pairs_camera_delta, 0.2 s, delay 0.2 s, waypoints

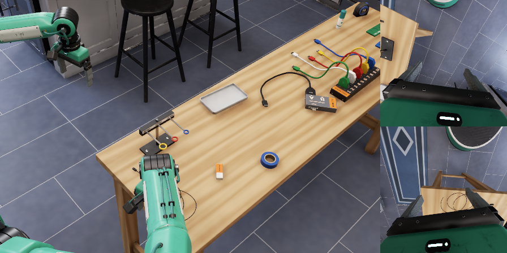R -88 246 1128, -5 69 72, -84 -42 35, 110. L -386 -172 1398, -5 69 72, -84 -42 35, 110. Base. Camera 1119, 4 -69 -72

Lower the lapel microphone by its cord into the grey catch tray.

R: position x=+0 y=+0 z=+0 | L: position x=+1 y=+0 z=+0 | base forward=+50 left=-111 turn_left=+9.6
